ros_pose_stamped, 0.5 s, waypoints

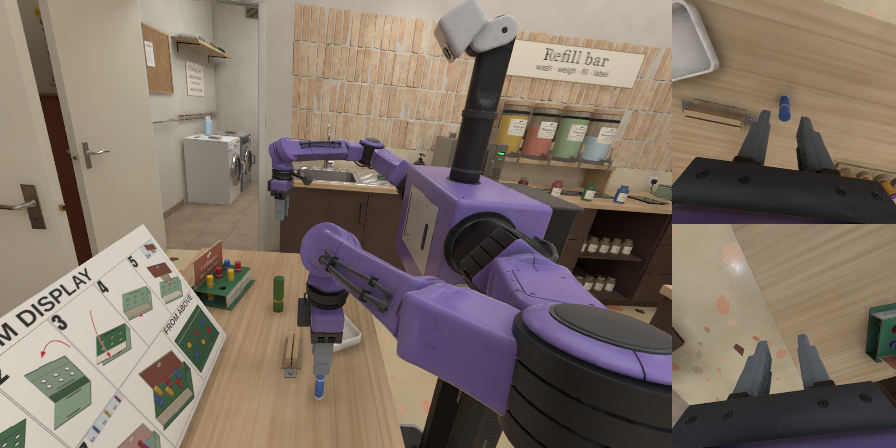R 480 -346 155, 0 0 -100, 17 98 0, 34. L 329 217 95, 0 0 -100, -8 100 0, 34. Base. Camera 348 645 512, -5 -93 -36, -100 2 9
right_pose: {position: {x: 0.4798, y: -0.3459, z: 0.1553}, orientation: {x: 0.087, y: 0.996, z: -0.001, w: 0.001}}
right_gripper: {position: 0.0338}
left_pose: {position: {x: 0.3290, y: 0.2170, z: 0.0954}, orientation: {x: -0.041, y: 0.999, z: 0.000, w: 0.002}}
left_gripper: {position: 0.0340}
base: {forward: 0.0000, left: 0.0000, turn_left: 0.000}

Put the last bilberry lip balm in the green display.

right_pose: {position: {x: 0.4794, y: -0.3454, z: 0.1556}, orientation: {x: 0.087, y: 0.996, z: -0.001, w: 0.002}}
left_pose: {position: {x: 0.3273, y: 0.2179, z: 0.0653}, orientation: {x: -0.041, y: 0.999, z: 0.000, w: 0.002}}
